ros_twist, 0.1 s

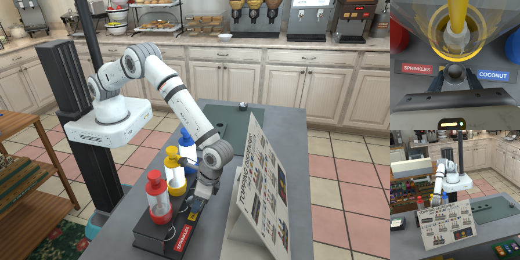R 584 -308 50, -33 -4 -94, -15 99 1, 53. Base. Camera 799 -819 690, -31 78 -54, 94 33 -6

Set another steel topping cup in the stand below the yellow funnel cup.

twist: {linear: {x: -0.015, y: 0.001, z: -0.022}, angular: {x: 0.00, y: 0.00, z: 0.00}}
gripper: {position: 0.047}
cmd_vel: {linear: {x: 0.000, y: 0.000}, angular: {z: 0.00}}
